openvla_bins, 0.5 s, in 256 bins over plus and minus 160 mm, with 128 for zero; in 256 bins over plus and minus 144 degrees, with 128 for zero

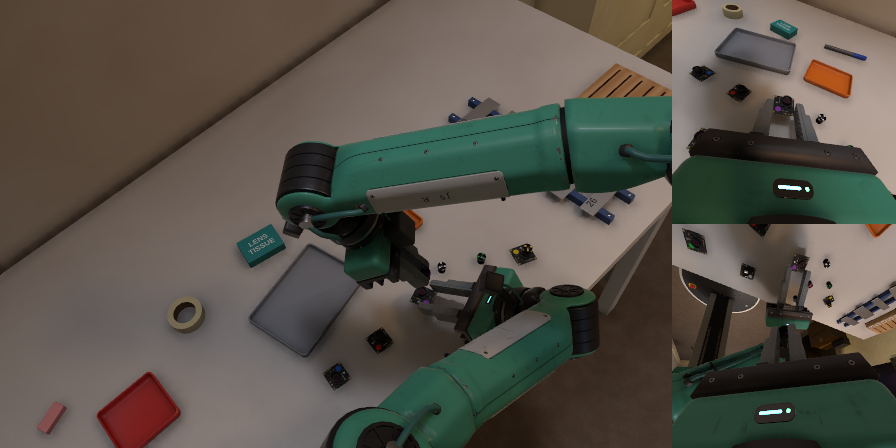R 104 60 760, 61 48 63, 10 -83 54, 13. L 147 111 902, -70 -5 71, 49 -76 43, 31. Camera 870, -13 -55 -82

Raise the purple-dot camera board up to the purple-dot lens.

145 155 146 128 128 128 25 134 142 58 128 128 128 48
